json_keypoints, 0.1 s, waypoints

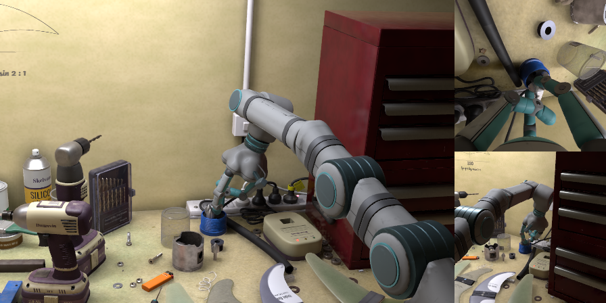R 32 -820 967, 32 -22 -92, 76 -52 39, 30, tips 0 33 121, 18 9 183, -18 9 183. Camera 622 442 1618, -40 -85 -34, -91 41 4
{"arm": {"points": [-6.9, -794.2, 1077.6, 12.6, -807.2, 957.3, 50.6, -833.0, 976.6], "thumb": [0.0, 33.5, 120.7], "index": [18.4, 8.9, 183.3], "middle": [-18.3, 8.5, 182.7]}}

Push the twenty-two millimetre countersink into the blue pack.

{"arm": {"points": [-6.1, -793.8, 1071.4, 18.6, -810.2, 953.7, 45.9, -828.7, 967.5], "thumb": [0.0, 33.4, 120.8], "index": [7.7, 7.1, 179.4], "middle": [-8.8, 6.6, 179.4]}}
